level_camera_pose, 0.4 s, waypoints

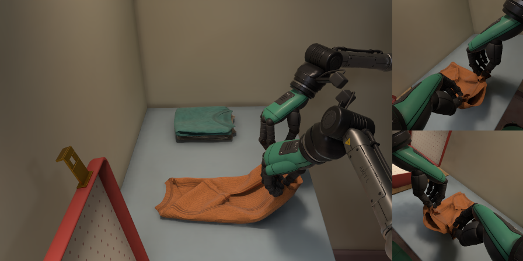R 165 525 744, 4 98 -22, -98 0 -20, 0, tips 17 43 122, 21 58 126, 3 57 126, -13 50 122, -27 52 109. L 154 526 641, 11 97 20, 89 -1 -45, 0, tips 16 -46 121, 22 -58 126, 3 -53 124, -12 -51 122, -27 -53 110. Base. Camera 630, -3 53 85, 100 5 0
R541631436504598478402500480000t500500500i500500500m500500500r500500500l500500500 L539632410511597520589499455000t500500500i500500500m500500500r500500500l500500500 B500500500

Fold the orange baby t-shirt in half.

R539629436505597478402500481000t503525488i499482492m501489495 L537629410511597520590499456000t502477488i498519492m501506497
